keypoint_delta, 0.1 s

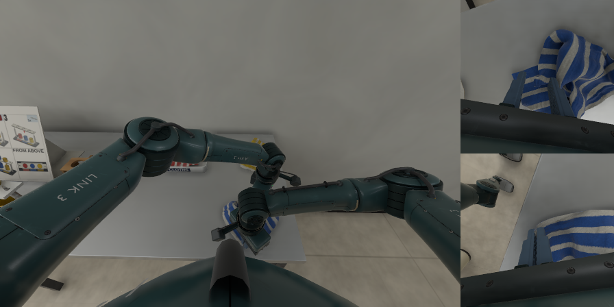R 48 545 197, 0 100 0, -58 0 82, 2. L 111 536 339, 0 100 0, -50 0 -87, 36. Base. Head 0 43. Camera 579, 0 68 73, 100 0 0

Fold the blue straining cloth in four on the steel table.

R500500500503500496498500504 L501503499500500500498500502 B500500500
